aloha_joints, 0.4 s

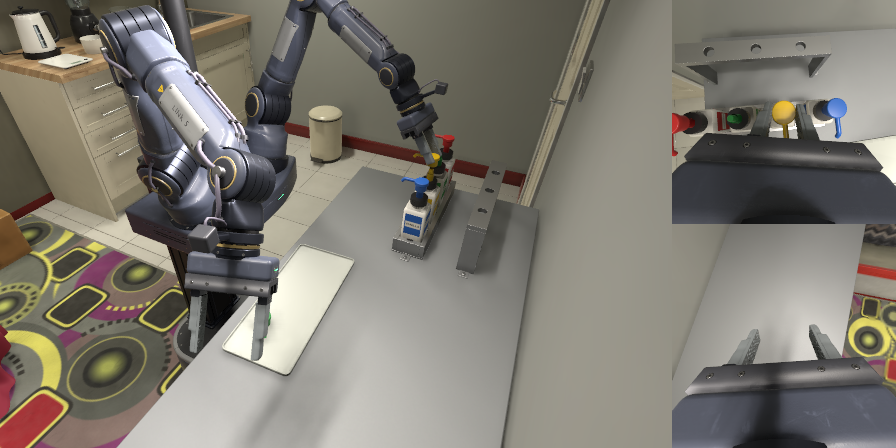R joints -9 22 -37 85 -44 49 69, 495 -538 265, 19 -59 -79, -95 -31 0, 72. L joints -21 24 -14 97 -23 29 12, 583 161 230, 55 -9 -83, -17 -99 0, 32. Torso joints 527. Base. Camera 766 -763 722, -35 71 -62, 90 44 0
[-0.373, 0.427, -0.245, 1.693, -0.406, 0.511, 0.209, 0.29, -0.157, 0.375, -0.643, 1.480, -0.771, 0.847, 1.206, 0.65, 0.527, 0.000, 0.000, 0.000]

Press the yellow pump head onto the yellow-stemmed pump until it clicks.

[-0.379, 0.430, -0.247, 1.694, -0.409, 0.510, 0.217, 0.00, -0.157, 0.376, -0.643, 1.480, -0.771, 0.847, 1.206, 0.65, 0.527, 0.000, 0.000, 0.000]
